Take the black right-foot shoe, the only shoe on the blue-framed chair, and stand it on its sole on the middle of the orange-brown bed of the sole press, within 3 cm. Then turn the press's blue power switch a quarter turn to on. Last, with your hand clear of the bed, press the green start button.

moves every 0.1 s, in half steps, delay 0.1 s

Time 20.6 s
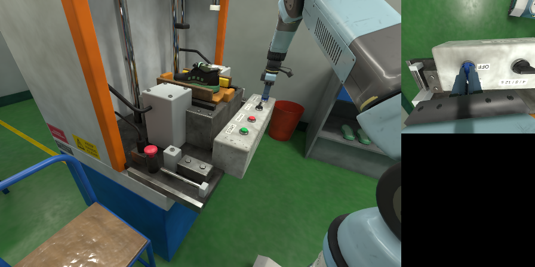C534 R590596487499600500458500409009e562486392

R503498495499516498500
hold
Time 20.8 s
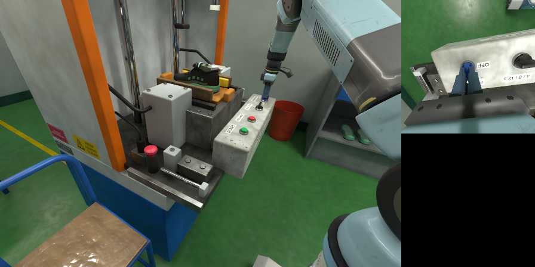C534 R590596487499600500452500412009e562486392

hold
R502496499500500500500
hold
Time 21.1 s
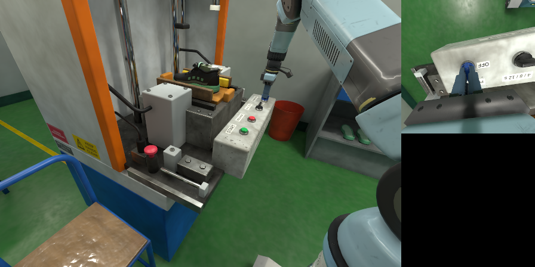C534 R590596487499600500452500412009e562486392

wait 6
R502496499500500500513
hold
hold
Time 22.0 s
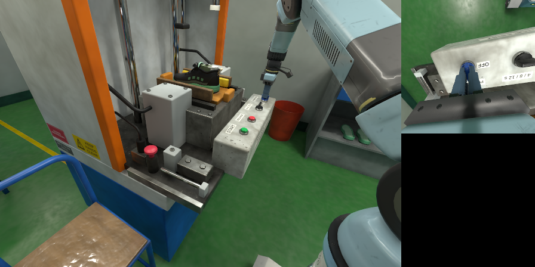C534 R590596487499600500452500412011e562486392

hold
hold
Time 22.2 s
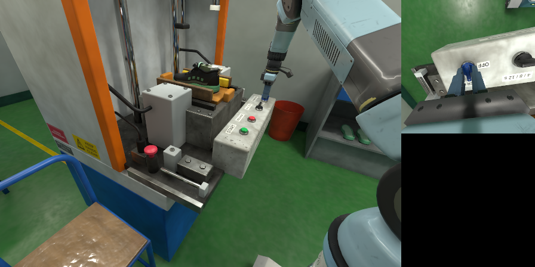C534 R590595487499600500452500412022e562486392

R500490497
R501480494499500498500
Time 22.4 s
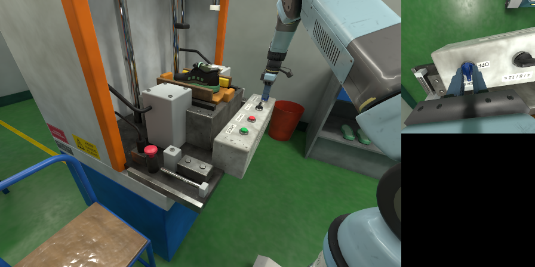C534 R590595487499600500452500412022e562486391

R496458485
R487436474
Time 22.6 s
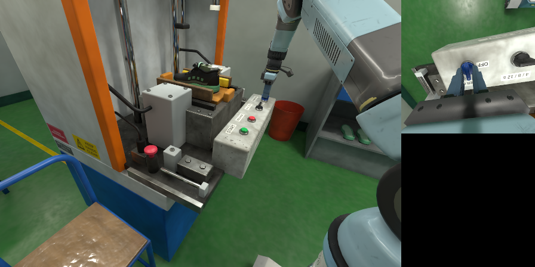C534 R590593486500600500452500412022e561483390

R476422455
R465424438501498502495
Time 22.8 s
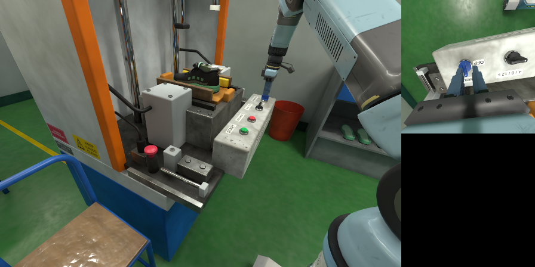C534 R588586483500600500452500412022e559476385

R456430423
R452440415500500503489e469422423
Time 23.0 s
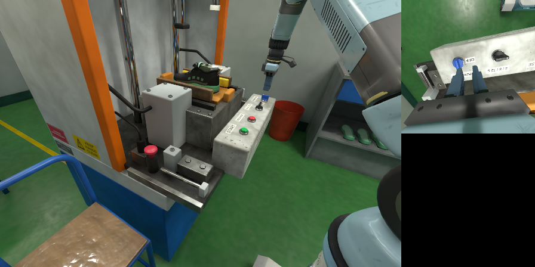C534 R584578475499600501452500412022e557467377

R447456409500502503500
R446470405500502503495
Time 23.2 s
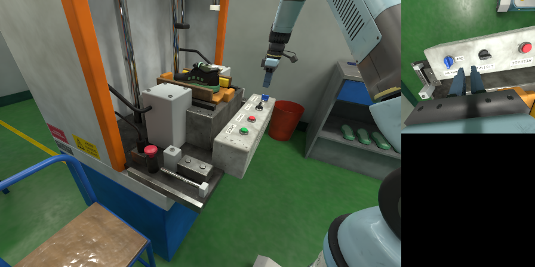C534 R579573466498600501452500412011e553459369

R447486402
R447500402500500500495
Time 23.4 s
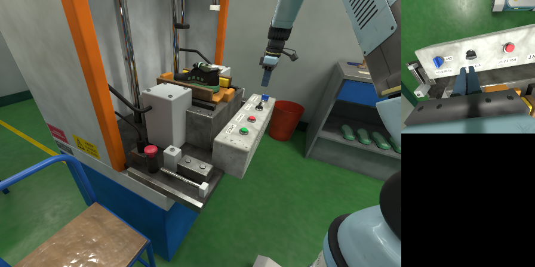C534 R573570456498600502452500412003e551453361

R447514402
R448522401e475468443
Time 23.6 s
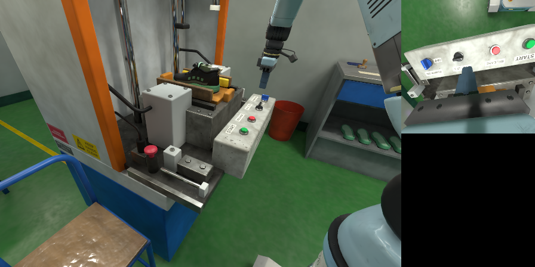C534 R567571446498600502452501412000e549448354

R451530404
R452536405499500498500
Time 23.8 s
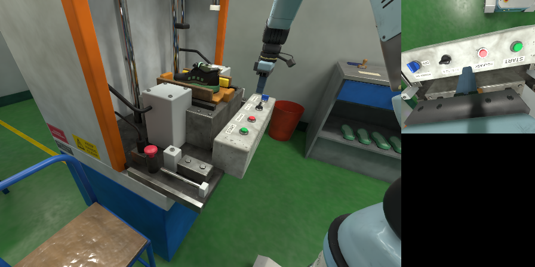C534 R561574436498600502452500412000e547445348

R455542406
R453546407497500500500
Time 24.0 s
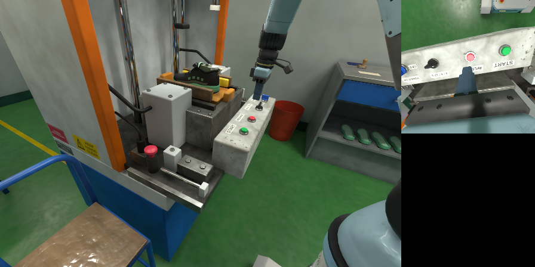C534 R556579426499600502452501413000e545443344

R458548413497500500500
R462548420499500498500
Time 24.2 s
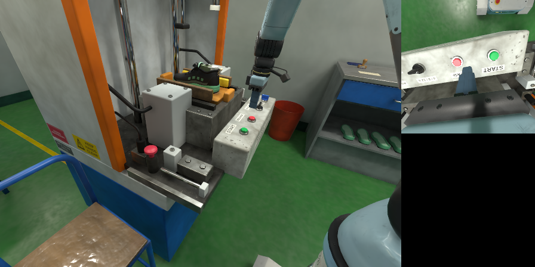C534 R551584416499600501452500413000e543442341

R469542435499498498500
R477534452e476508496
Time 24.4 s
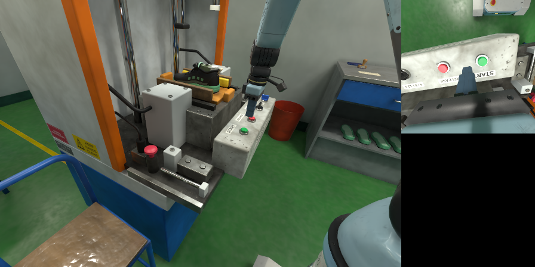C534 R547589408499600501452500412000e541442340

R486526470499500498500e480508501
R493518482e489508506
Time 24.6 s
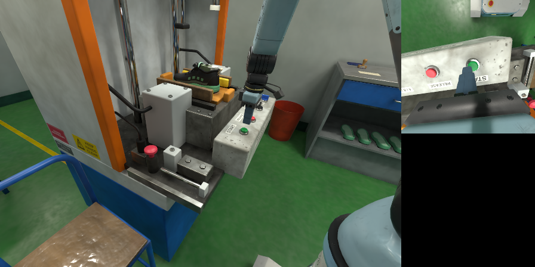C534 R545593404500600500452500412000e539443340

R499510493e497504505
hold
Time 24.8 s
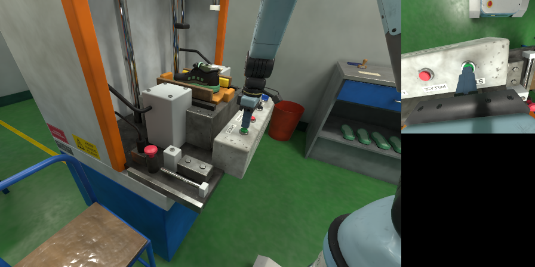C534 R545595403500600500452500412000e538444341

hold
hold
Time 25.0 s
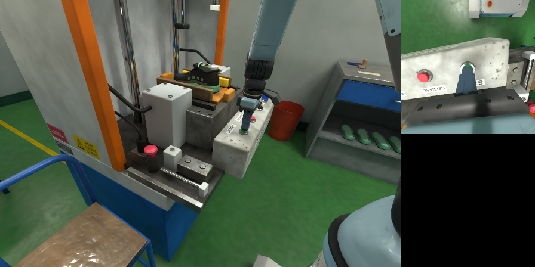C534 R544595402500600500452500412000e538444341

R500502500
R500508500
R500512500
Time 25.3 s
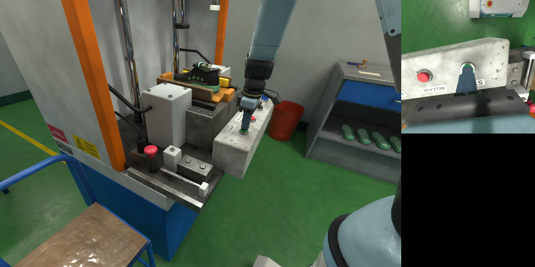C534 R544596402500600500452500412000e538444342

R502510499
R502508499
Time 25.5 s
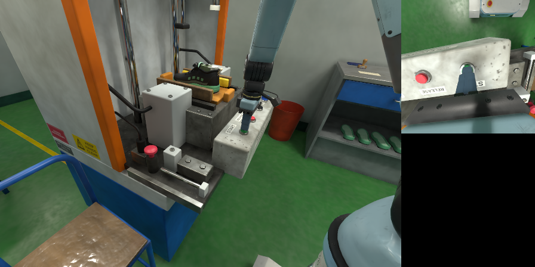C534 R544597402500600500452500412000e538445343

R502510499
hold
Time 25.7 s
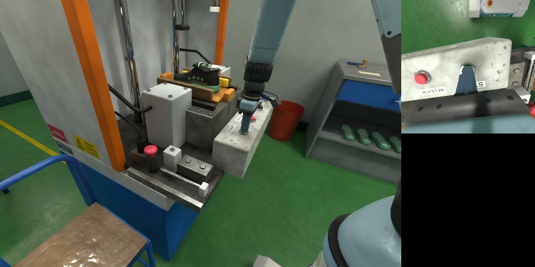C534 R544597402500600500452500412000e538445343

hold
hold
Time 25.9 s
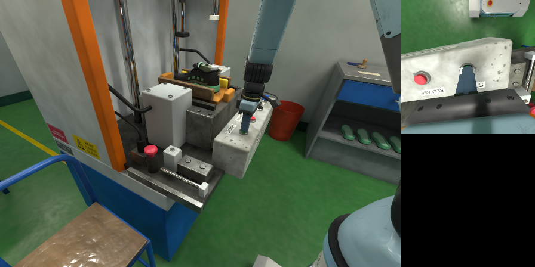C534 R544598402500600500452500412000e538445343

R502494499
R502476499500500500540
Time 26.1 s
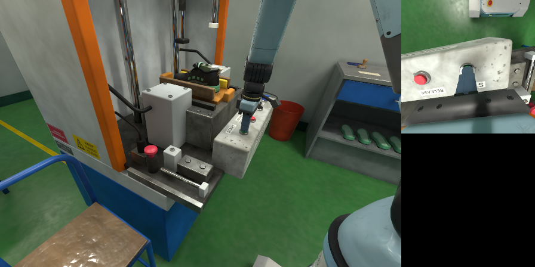C534 R544598402500600500452500412000e538445342

R504448499500500500540
R507422497500500500540
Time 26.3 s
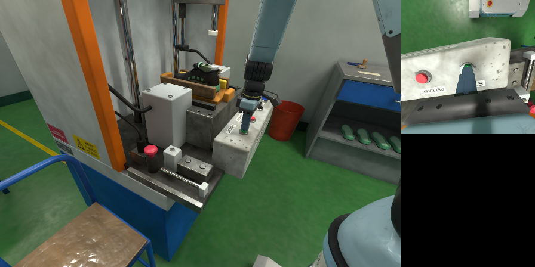C534 R544595402500600500452500412004e539442339

R514408492500500500540
R520412489500500500540
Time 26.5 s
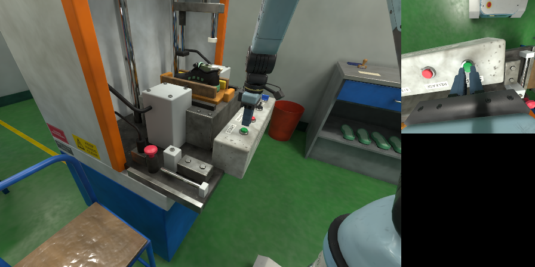C534 R545586402500600500452500412022e543438332

R520434489500500500540
R515460493500500500535
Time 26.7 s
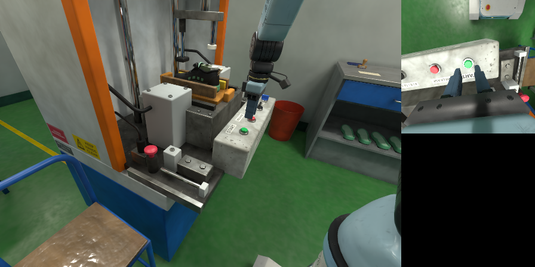C534 R547577401500600500452500412040e547434326

R507482497
R503492497
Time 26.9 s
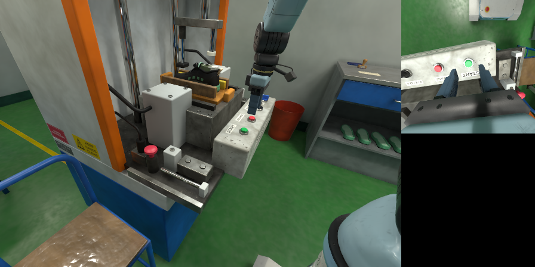C534 R549574400500600500452500412058e548433325

hold
hold
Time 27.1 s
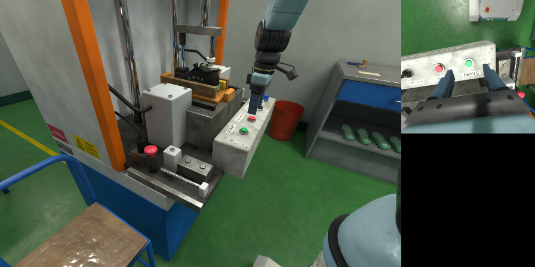C534 R549574400500600500452500412070e548433325

R500498500
hold
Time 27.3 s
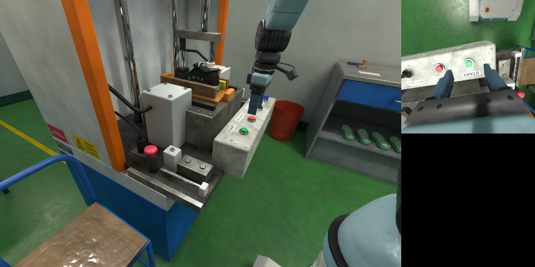C534 R549574400500600500452500412070e548433325

hold
R500498500
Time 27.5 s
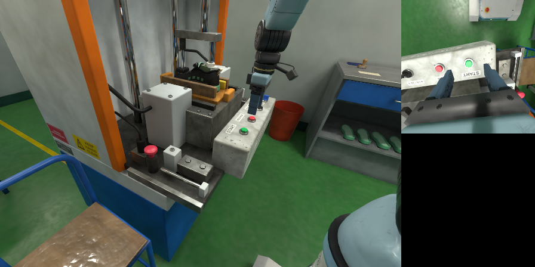C534 R549574400500600500452500412070e548433325

hold
hold
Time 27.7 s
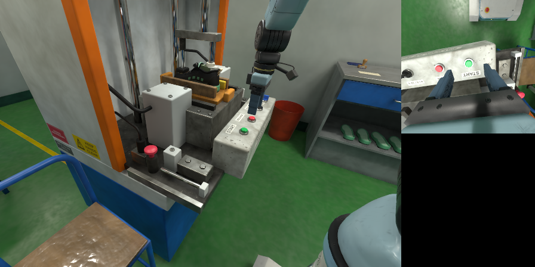C534 R549574400500600500452500412070e548433325

R500498500
hold
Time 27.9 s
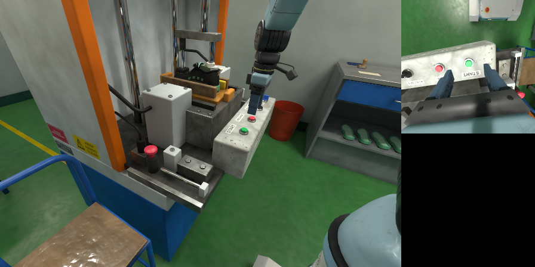C534 R549574400500600500452500412070e548433325

hold
hold
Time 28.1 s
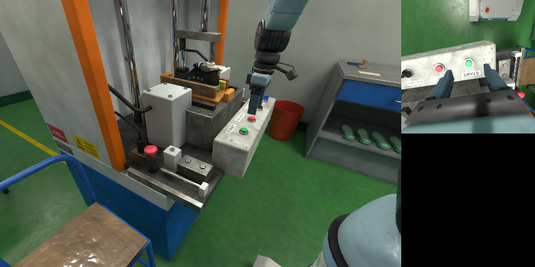C534 R549574400500600500452500412070e548433325

done
